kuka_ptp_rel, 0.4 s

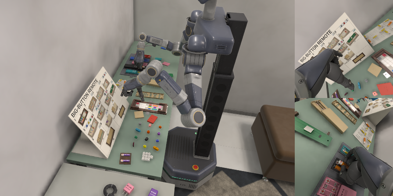R joints 54 43 -60 84 62 -99 -76, 463 -266 27, 0 -20 -98, 0 98 -20, 2, tips 18 35 106, 19 58 108, 7 44 65, -10 41 58, -22 42 52. L joints 93 51 -61 126 63 -94 5, 389 328 204, 1 0 -100, -99 10 -1, 72, tips 15 12 123, 15 -106 124, 6 -44 74, -10 -40 66, -22 -39 60. Torso joints 576. Base. Camera 164 1177 915, 13 -76 -63, -98 -19 3

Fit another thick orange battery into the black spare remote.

R: PTP_REL {A1 0.65, A2 -1.00, A3 0.58, A4 -0.66, A5 0.54, A6 0.92, A7 -0.74}
R: GRIP(0.0)
